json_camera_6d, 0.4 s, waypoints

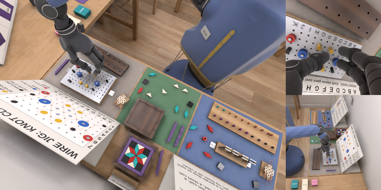R -218 -115 618, 12 50 86, 98 7 -17, 15, tips 0 -19 176, 15 19 178, -15 18 178. Base. Camera 634, 6 -34 -94
{"arm": {"position": [-0.218, -0.115, 0.618], "rotation": [0.144, -0.864, 0.483, 0.983, 0.068, -0.172], "gripper": 0.015, "thumb": [0.000, -0.019, 0.176], "index": [0.015, 0.019, 0.178], "middle": [-0.015, 0.018, 0.178]}, "base": [0.000, 0.000, 0.000]}

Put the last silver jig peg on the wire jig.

{"arm": {"position": [-0.176, -0.199, 0.658], "rotation": [0.143, -0.868, 0.476, 0.982, 0.065, -0.177], "gripper": 0.015, "thumb": [0.000, -0.019, 0.176], "index": [0.015, 0.018, 0.178], "middle": [-0.015, 0.018, 0.178]}, "base": [0.000, 0.000, 0.000]}
